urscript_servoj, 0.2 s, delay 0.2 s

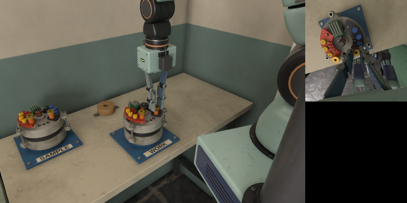R joints -36 19 -11 127 7 34 2, 363 164 148, 0 0 -100, 31 -95 0, 18. Torso joints 377. Base. Camera -203 349 513, 82 -25 -52, -29 -96 0
servoj([-0.6302, 0.3396, -0.1948, 2.2231, 0.1200, 0.5897, 0.0313])
rq_move(221)
set_torso([0.377])
set_base([0.000, 0.000, 0.0000])

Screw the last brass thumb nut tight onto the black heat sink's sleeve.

servoj([-0.8126, 0.3585, -0.3975, 2.2229, 0.2333, 0.6017, 0.8392])
rq_move(255)
set_base([0.000, 0.000, -0.0001])
